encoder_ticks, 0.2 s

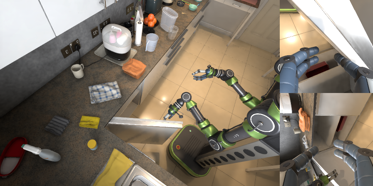R joints 9 -27 131 83 -44 100, 468 -130 1041, 70 43 -57, -44 -37 -82, 32, tips 0 -25 146, 12 24 146, -12 23 147. L joints -17 -7 107 122 103 86, 420 250 868, 4 28 -96, 14 95 28, 31, tips 0 25 145, 12 -24 146, -12 -24 147. Torso joints 675. Base. Camera 346 778 1903, 31 -44 -84, -73 -68 9
2153,1737,3539,2994,1542,3190,32,0,-25,146,12,24,146,-12,23,147,1850,1968,3265,3441,3219,3031,31,0,25,145,12,-24,146,-12,-24,147,675,0,0,2048

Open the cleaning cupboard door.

2152,1737,3539,2994,1542,3190,32,0,-25,146,12,24,147,-12,24,147,1886,1919,3303,3422,3215,3038,32,0,25,145,12,-24,146,-12,-23,147,675,0,0,2048
